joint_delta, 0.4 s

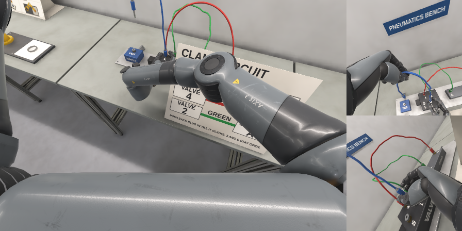R joints 83 -4 -103 47 -163 102 26, 671 35 111, 100 0 -3, 0 -100 3, 24, tips 17 26 124, 25 67 124, 6 67 125, -13 40 64. L joints 96 43 -47 57 86 -79 28, 732 103 469, -6 -33 -94, -97 24 -3, 0, tips 16 -43 124, 24 -51 125, 6 -46 124, -14 -43 57. Torso joints 683. Base. Head 0 62. Camera 115 0 559, 47 0 -88, 0 -100 0

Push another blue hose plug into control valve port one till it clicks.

R502499498494499497492512t500492500i500508500m500508500r500500503 Lt506470485i498518492m500513491r500500500 B500500500
